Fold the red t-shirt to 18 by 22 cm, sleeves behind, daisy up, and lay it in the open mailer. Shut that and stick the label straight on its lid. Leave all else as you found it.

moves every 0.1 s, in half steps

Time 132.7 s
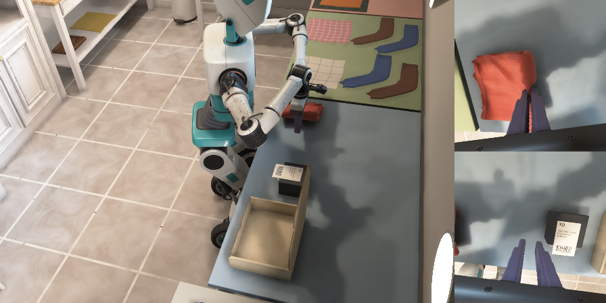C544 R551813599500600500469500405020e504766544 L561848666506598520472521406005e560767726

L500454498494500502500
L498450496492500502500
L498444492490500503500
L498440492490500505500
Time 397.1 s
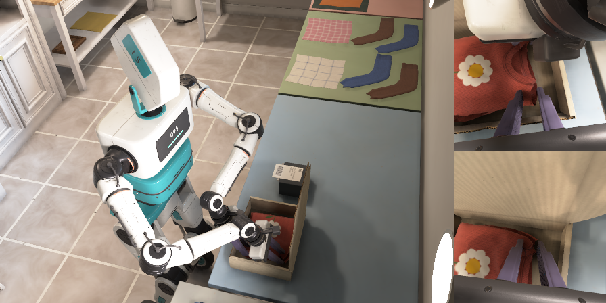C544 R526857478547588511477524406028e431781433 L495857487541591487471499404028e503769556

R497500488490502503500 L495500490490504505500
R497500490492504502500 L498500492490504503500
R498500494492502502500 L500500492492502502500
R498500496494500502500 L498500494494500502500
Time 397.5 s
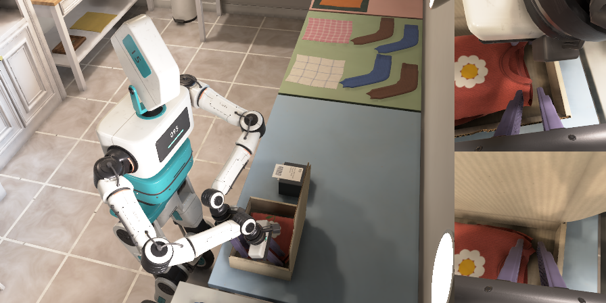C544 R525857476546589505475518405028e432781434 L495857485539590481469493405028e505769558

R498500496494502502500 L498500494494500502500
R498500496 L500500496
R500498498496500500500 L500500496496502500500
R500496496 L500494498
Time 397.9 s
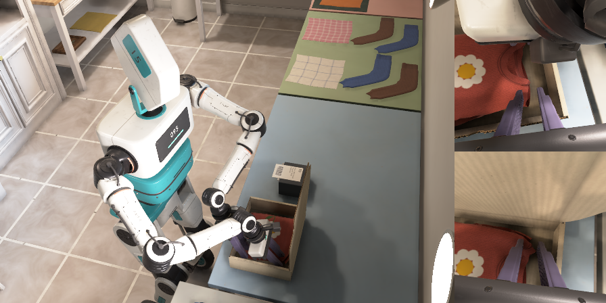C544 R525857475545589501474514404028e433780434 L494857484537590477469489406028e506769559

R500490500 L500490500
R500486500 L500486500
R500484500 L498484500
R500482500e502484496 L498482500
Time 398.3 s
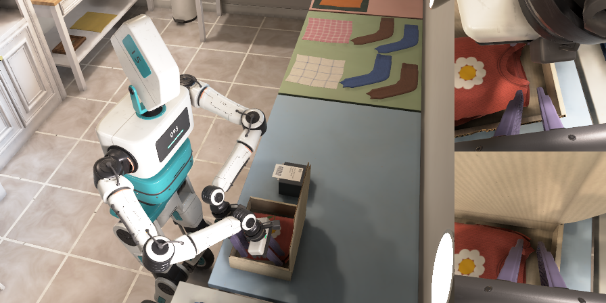C544 R525854475545589501474513404028e433779434 L494854484537590476468488406028e506768560

R500478500 L500480502
R498476502 L500478502
R500472502 L500474502
R500470502 L500470502
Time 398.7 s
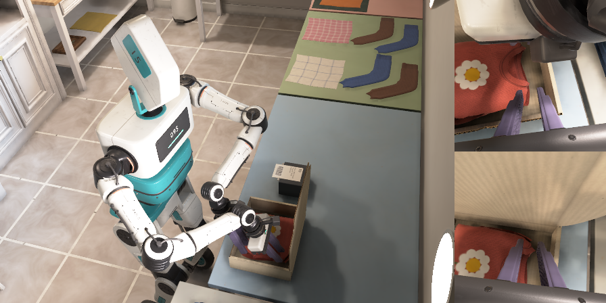C544 R525849475545589500474513404028e433776433 L494849484537590476468488406028e507765560

R500468502 L500468502
R498466500 L500466504
R498466500 L500464506
R498468500500500502500 L500464508502500502500
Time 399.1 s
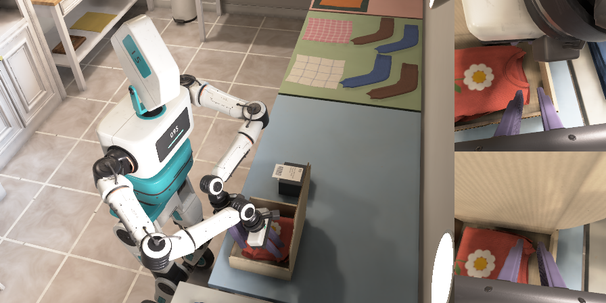C544 R524843475545589501474513404028e433772432 L494843485537590476468488406028e508760562

R498468500 L501464512502500504500
R494468500502500504500 L503464518500500504500
R492468500 L506466526502500504500
R492470500500500502500 L506468532502500504500
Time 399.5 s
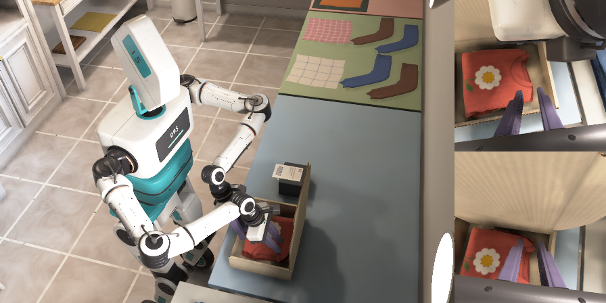C544 R523834475543590501474514404028e433769431 L495834489534591477469488406028e511756566

R492474499500500502500 L506470534502500504500
R492476500500500504500 L506474538
R490478501 L508476538502500504500
R490482501 L508478538
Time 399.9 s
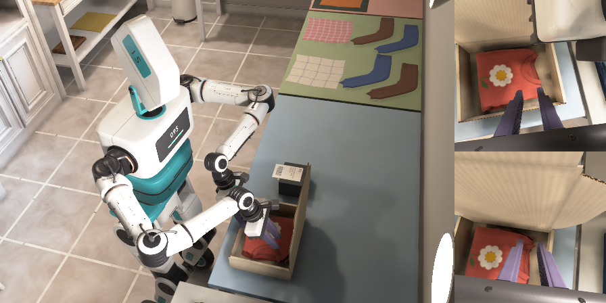C544 R521830475541591501474513404028e432766431 L496828496533592478469488406028e514752574

R492484497502500502500 L508480534
R494486498 L506484530500500502500
R494488498 L506486528
R494492498 L505490524502500502500
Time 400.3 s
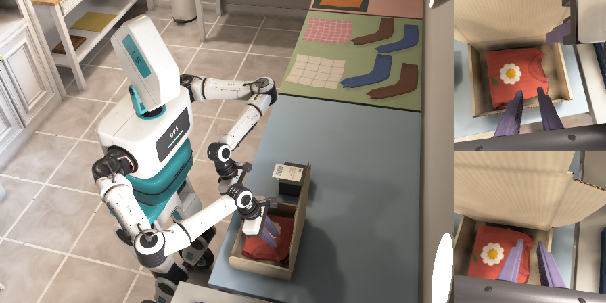C544 R519826475541591502474514405028e431765430 L498824504531593478469488406028e517749581

R494494498500500502500 L503492520
R496494500 L503492518502500502500
R498494500 L503492516
L503496510
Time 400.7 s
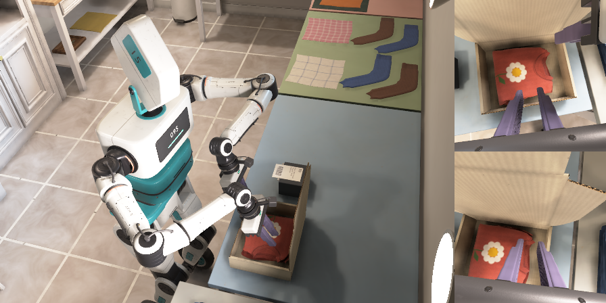C544 R519824475540592502474514405028e431764430 L498822508529593479469488406028e518748585

hold
hold
R500500500 L500500500
hold
R502506504 L500506496
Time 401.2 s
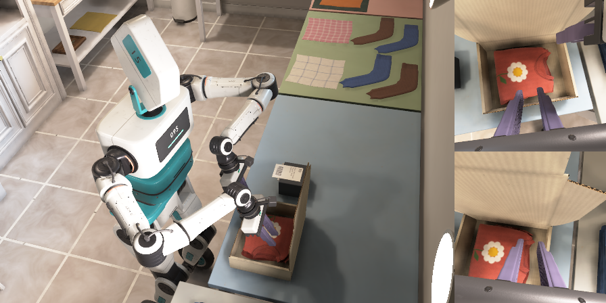C544 R519824475540592502474514405028e430764430 L498822508530593479469489406028e518748586

R504512506498500500500 L500512492
R504514508 L499516490500498498500
R507516510498500502500 L499516488
R509518509e517500511 L497520486502500498500
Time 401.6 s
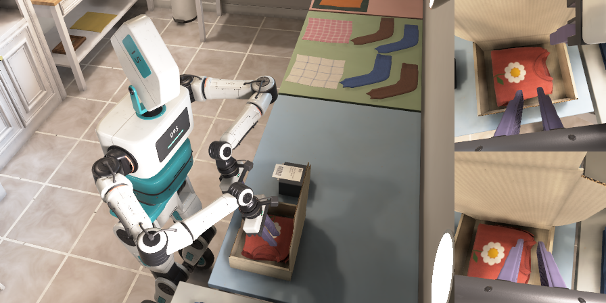C544 R520828477539592501474512404028e433765431 L498825506531593479469489405028e517750583

R509520511498500500503 L499522484502500498500
R509522511496502500500 L499526482502500496500
R511528515496502502500 L499528480502500496503
R513530517496500502500 L499532480502500496500
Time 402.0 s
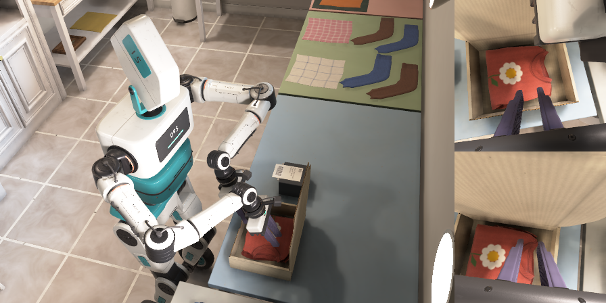C544 R522833480538593499473510404028e437766434 L498831502533592481469492405028e516753577

R513532515496500502504 L501534478502498496500
R513534515496502500500 L499536478502498496500
R511534515496502500500 L499538478504500496500
R511534515494500502500 L499540480504500494500
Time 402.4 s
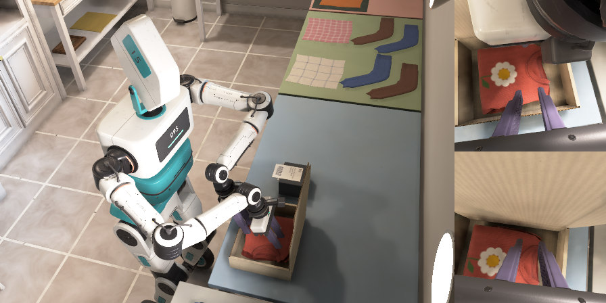C544 R525841483537593495472506404032e442770439 L498840497536592484470495405031e513757570

R511536513494500502500 L499540484502500494500
R509536511494502502500 L499538488502498494500
R506532508496502502500 L501536490504498494503
R502530504496500502503 L500534492504500496500
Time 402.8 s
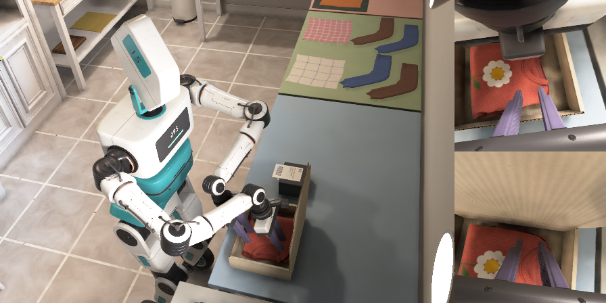C544 R526847485535593492471502404032e446773443 L498847495540591487471499404031e509762563

R500528502496500500500 L502532496502500496500
R500526502 L500530500
R502522500 L500526500
R500520500 L500522500
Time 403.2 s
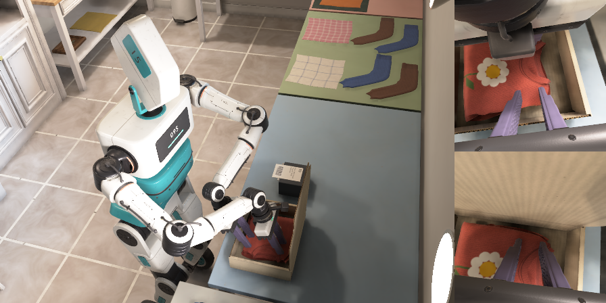C544 R527854485535593490471501404035e447776445 L498854494542590487471500404034e508766561

R500518500 L500520500
R500514500 L500516500
R500510500 L500512500
R500508500500500500497 L500512500
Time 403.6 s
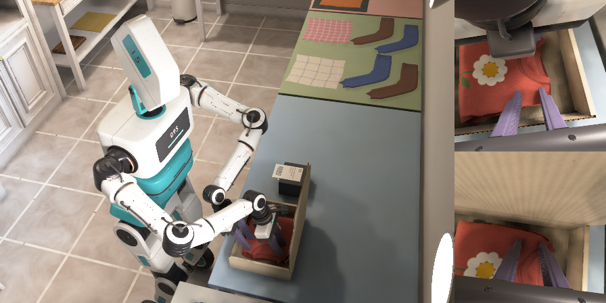C544 R527857485535593490471501404035e447778446 L498858494542590487471500404034e507768561

R500508500500500500509 L500510500
R500508500 L498508500
R500506500500500500505 L500508500500500500496
R500504500 L500504502
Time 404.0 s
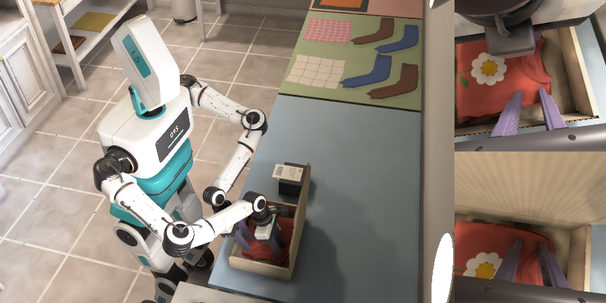C544 R527858485535593490471501404034e447778446 L498859494542590487471500404034e507769561

R500502502500500500504 L500500502500500500493
R500500504 L502500504
R500500504500500500497 L502500504500500500497
R502500504 L502500504
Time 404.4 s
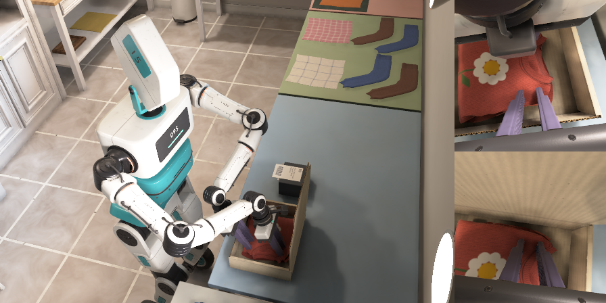C544 R527858486535593490471501404025e447778446 L498859495542590487471500404024e507769561

R502500504500500500497 L502500502500500500497
L500500502
R500500504500500500497 L500500504500500500497
hold
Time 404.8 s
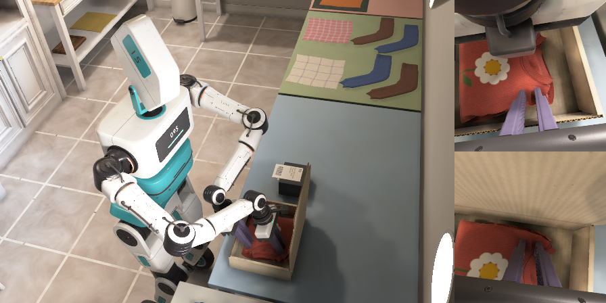C544 R527858487535593490471501404019e447778447 L498859496542590487471500404018e508769562

R500502504500500502497 L502500504500500500497
hold
R502500504500500500496 L502500502500500500497
L500500504
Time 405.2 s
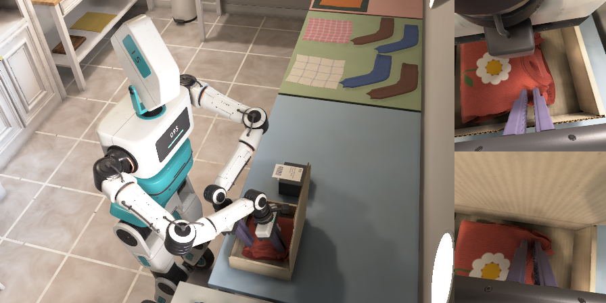C544 R527858488534593490471500404012e448779447 L499859496542590487471500404012e508768562

R502500502500500500497 L500500504500500500497
R502500502 L502502504
R500500504500500500495 L502502504500500500495
R500500504
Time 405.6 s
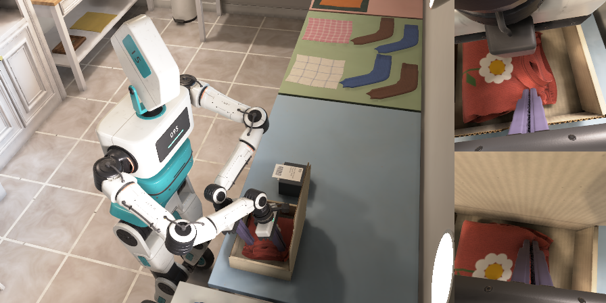C544 R527858488534593490471500404004e448779448 L499859497542590487471500404002e509768563

R502502504 L500500502
R502502504 L500500504
hold
L500500502
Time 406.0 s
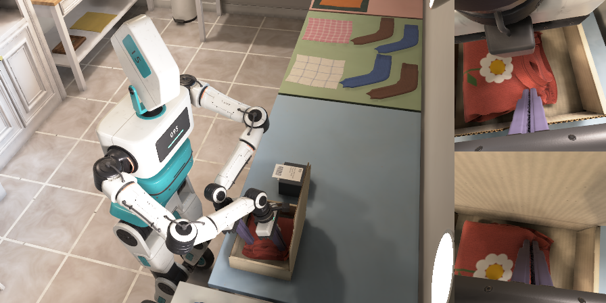C544 R528858489534593490471500404004e449779448 L499859498542590487471500404002e509768563

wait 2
R500498502 L502496502
R500494502 L502494502
R502492502 L500492502
R502492502 L500490502
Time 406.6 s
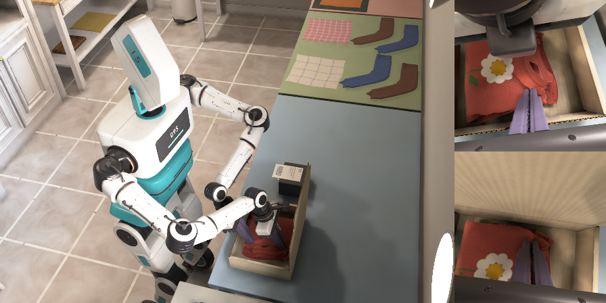C544 R528857489534593490471500404004e449778448 L499858498542590487471500404002e509767564

R502490504 L500490502
R500488504 L500488502
R500484502 L500486502
R502484502 L502484504
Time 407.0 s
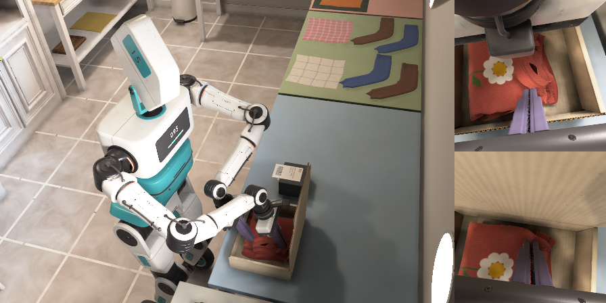C544 R528855490534593490471500404004e449777448 L499856498542590487471500404002e510766564

R502482502e504484500 L502482504
R500480504 L500480504
R500480504 L500478502
R502478500 L500476502
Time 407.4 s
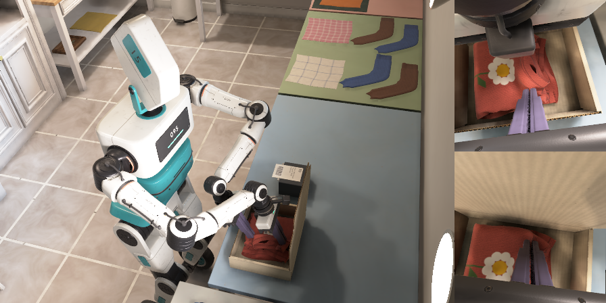C544 R528850491534593490471500404004e450774448 L500851499542590487471500404002e511763566

R500476500 L500476502
R500476500 L500478500
R500478500 L500476498
R500478498 L500476498
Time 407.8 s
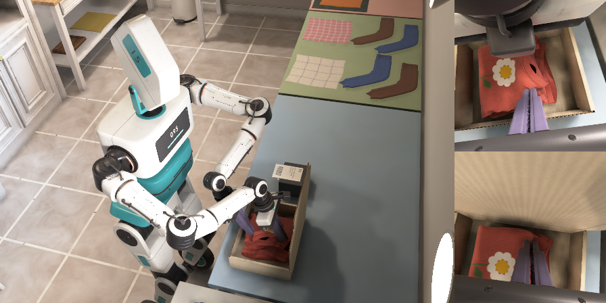C544 R528845491534593490471500404004e450772448 L500846499542590487471500404002e511760566

R500478498 L500478498
R500478498 L500480498
R498482496 L500482498
R498482496 L498484496
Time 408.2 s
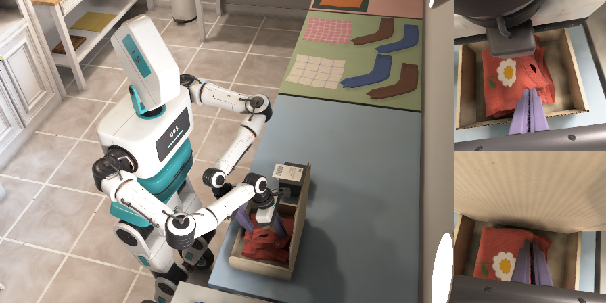C544 R528841490534593490471500404004e449770447 L499841499542590487471500404002e511757567

R500484496 L498484496
R500486496 L500486496
R500488496 L500488496
R500490496 L498490496
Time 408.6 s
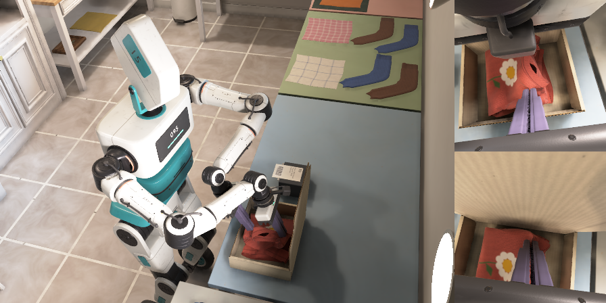C544 R528837489534593490471500404004e449768446 L499838498542590487471500404002e511756566

R500492496 L498492496
R500494498 L500494498
R500494498 L500494498
R500494498 L500494498
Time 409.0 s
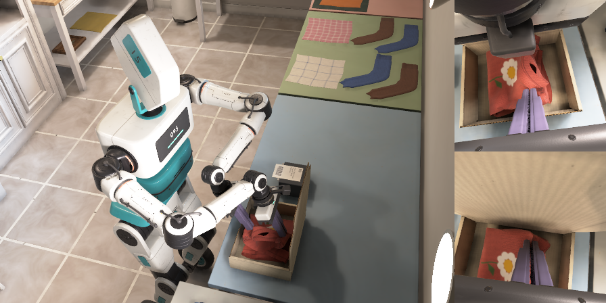C544 R528836489534593490471500404004e449767445 L499837497542590487471500404002e511755566

hold
hold
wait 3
R498502498 L498502498
R498504496 L498504496
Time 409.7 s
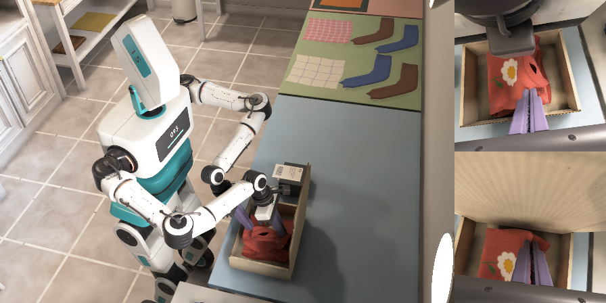C544 R527836488534593490471500404004e449767445 L499837497542590487471500404002e511755566

R498504496 L500504496
R500506496 L500506496
R500508494 L498508494
R498508492 L498508494
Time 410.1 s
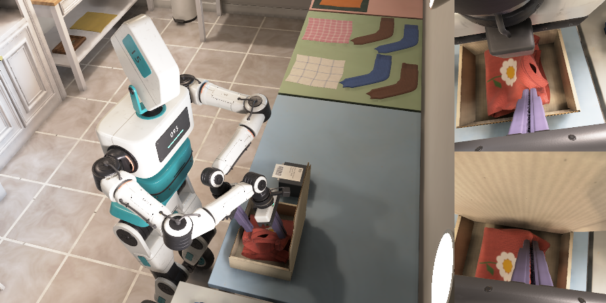C544 R527837487534593490471500404004e448768445 L498838496542590487471500404002e510756564

R498510492 L498510494
R498512494 L498512492
R498514492 L497512490
R495516490 L497514490
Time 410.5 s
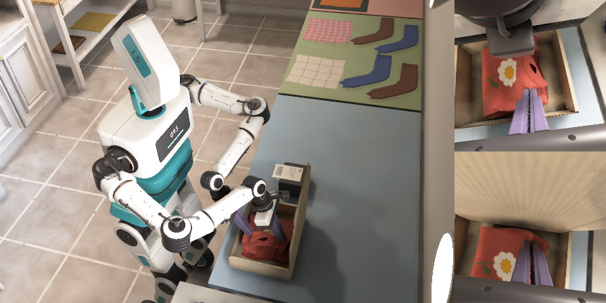C544 R527840485534593490471500404004e447769444 L498840494542590487471500404002e509757563

R495518490 L495518490
R497518490 L495520490
R497522488 L497522488
R497524488 L497524488
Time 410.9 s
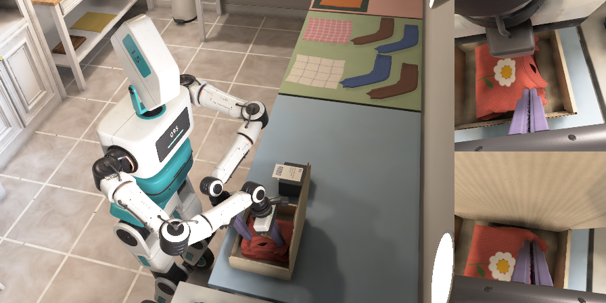C544 R526844483534593490471500404004e445771443 L497844492542590487471500404002e508760560

R497526488 L497528488
R497526490 L495528490
R497526490 L498526492
R498526492 L498524492
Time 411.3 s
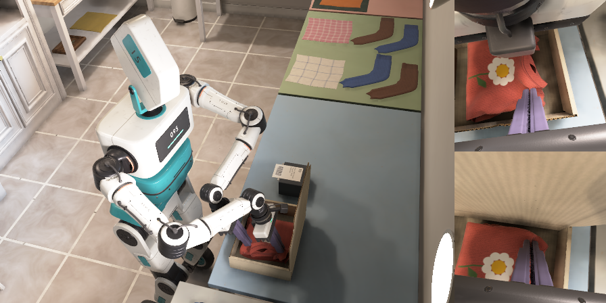C544 R525850481534593490471500404004e444774442 L497851490542590487471500404002e506764558

R498524494 L498522492
R498522494 L498520494
R498520496 L498518496
R498520496 L500516498
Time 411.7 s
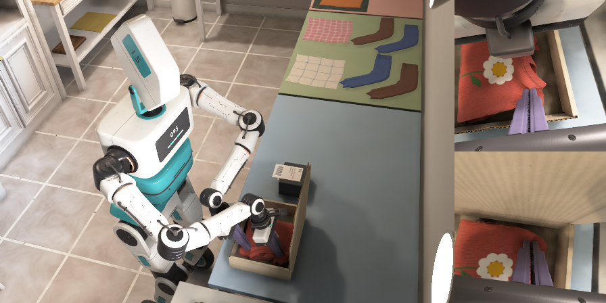C544 R525855480534593490471500404004e443776442 L496855488542590487471500404002e504766556

R500516496 L500514498
R500514498 L500512498
R500512498 L498510498
R500510498 L498510498
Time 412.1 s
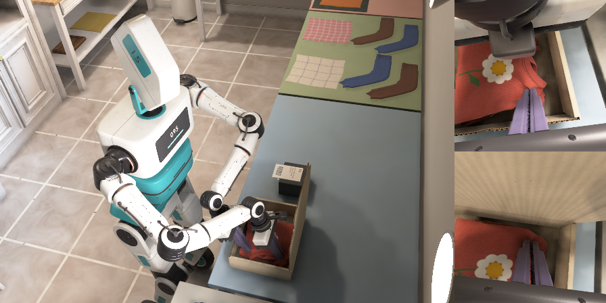C544 R525858479534593490471500404004e443778442 L496858488542590487471500404002e504768556

R500510500 L500508498
R500508500 L500506500
R500504500 L500504500
hold
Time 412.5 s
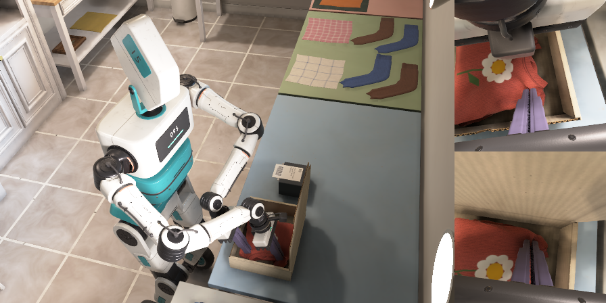C544 R525859479534593490471500404004e443779442 L496859488542590487471500404002e503769556

hold
R500504500 L500502500
hold
R500504500 L500502500
R500504500 L500502500
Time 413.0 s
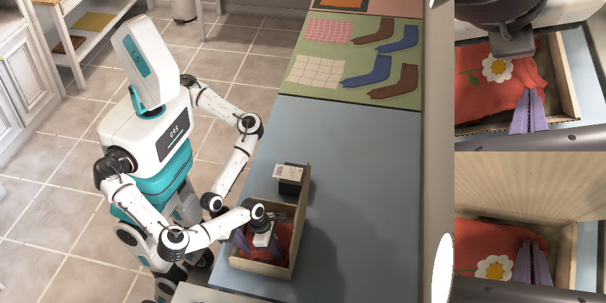C544 R525859479534593490471500404004e443779442 L496859488542590487471500404002e503769556

L500502502
R500504502 L502502502
R502502504 L502502504
R502502506 L502500506
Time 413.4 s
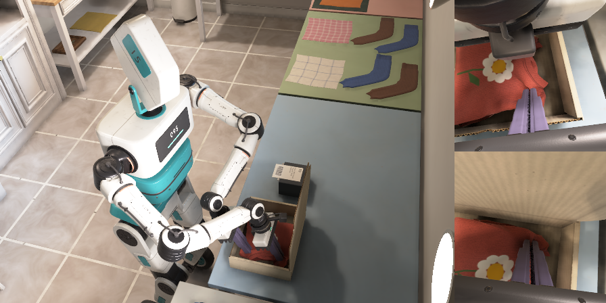C544 R525860480534593490471500404004e443779443 L496860489542590487471500404002e503769556

R502502508 L502500506
R502502508 L502500508
R505502510 L503500510
R505500512 L505500510
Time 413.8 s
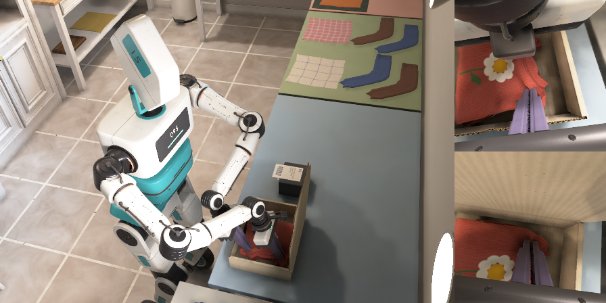C544 R525860482534593490471500404004e444779444 L497860490542590487471500404002e505769557

R505500512e510492507 L505502512
R505502512e510492507 L505502512
R505502514e506500508 L503500512
R503502514 L505500512
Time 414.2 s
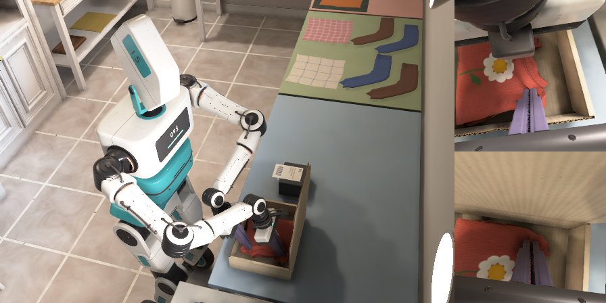C544 R526860484534593490471500404004e446778445 L498860493542590487471500404002e506768559

R503502512 L505500512
R503502510 L503500512
R503500510 L503500510
R505500510 L502502508
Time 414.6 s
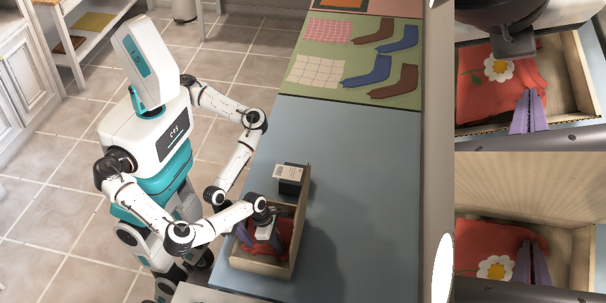C544 R527860486534593490471500404004e447779447 L498860495542590487471500404002e507768561

R504502508 L502502508
R502502506 L502500506
L502500504
R500502504 L500500504
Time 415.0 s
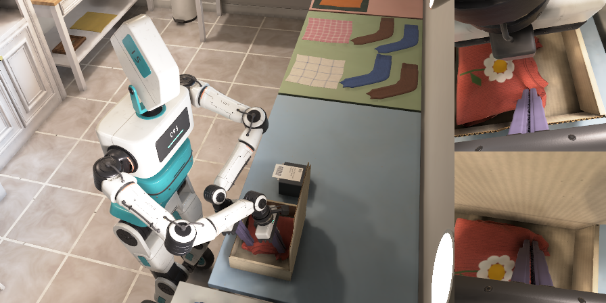C544 R527860487534593490471500404004e448779448 L499860496542590487471500404002e508768562

hold
hold
hold
R500502498500500500510 L500502498500500500507
R500502496 L500502496500500500511
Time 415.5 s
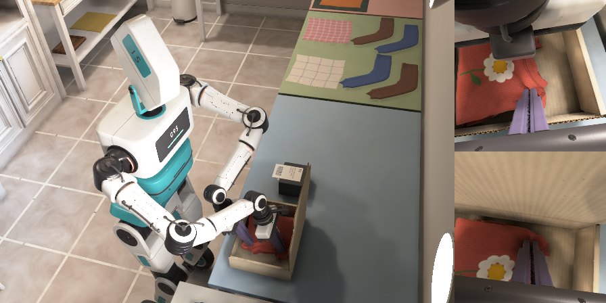C544 R527860488534593490471500404004e448779448 L499860496542590487471500404002e508768562

R500502494 L498502494
R500502494500500500514 L498502494500500500508
R498502494 L500502494
R498502494500500500505 L500502496500500500505
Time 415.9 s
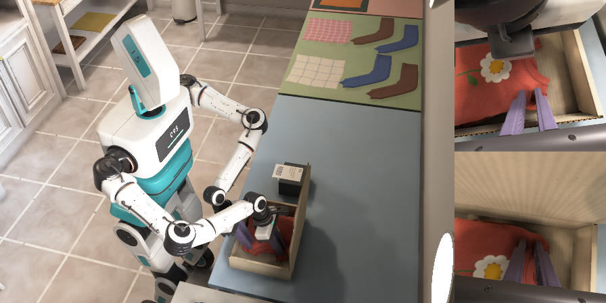C544 R527860486534593490471500404023e447779447 L498860495542590487471500404023e507768561

R500502494 L498500494
R500502496500500500505 L498500494500500500505
R498504494 L498502494
R498504494500500500505 L500502494500500500505
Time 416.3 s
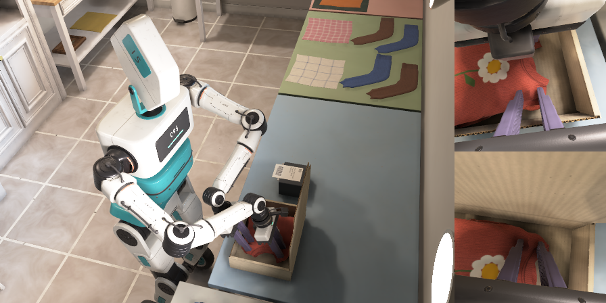C544 R526860485535593490471500404032e447779446 L498860494542590487471500404033e507768560

R500502492 L500502494
R500502494500500500505 L498500494500500500505
R498504492 L498500494
R498504494498500500504 L500502494500500500504
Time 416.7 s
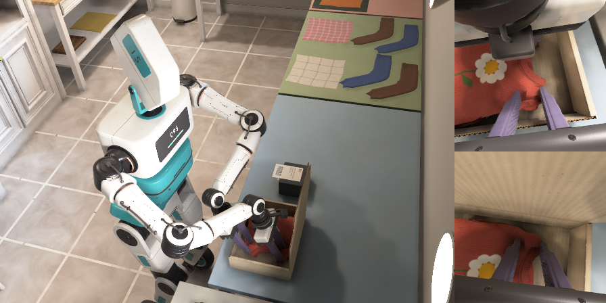C544 R526860484535593490471501404042e446779445 L498860493542590487471500404042e506769559

R498502494 L500502496
R500502494 L500500496
R500498494 L500496496
R500492496 L500490496
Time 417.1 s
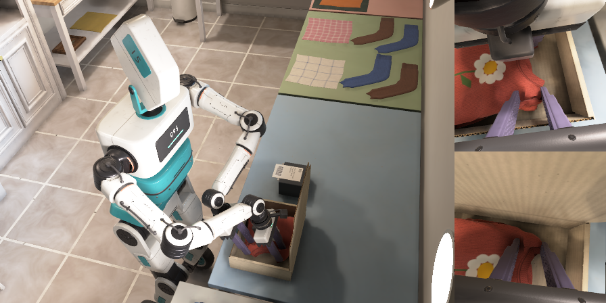C544 R526860483535593490471500404042e445779445 L497860492542590487471500404042e505769558

R500486498 L500486498
R500484498 L500484498
R500482500 L500482498
R500478500 L500478498
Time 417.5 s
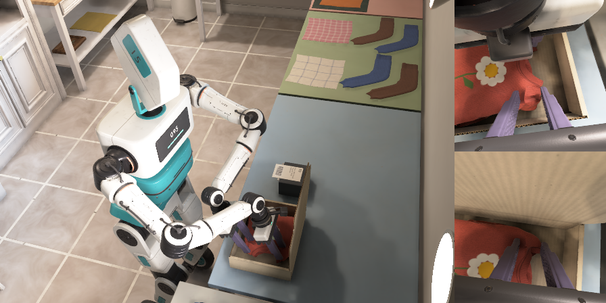C544 R526856483535593490471500404042e445777444 L497856491542590487471500404042e506767558

R500474498 L500474498
R500470498 L500472498
R500468498 L500470498
R500466496 L500466500
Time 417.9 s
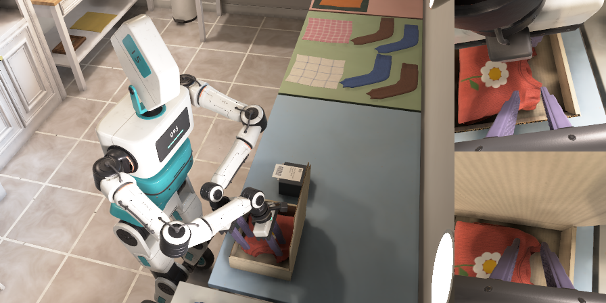C544 R526849483535593489471500404042e445774443 L497849491542590487471500404042e506763559

R500464494 L498464500
R498462494 L498462500
R496462494502500500500 L500462502500500502500
R498462492504500500500 L500462506498500506500
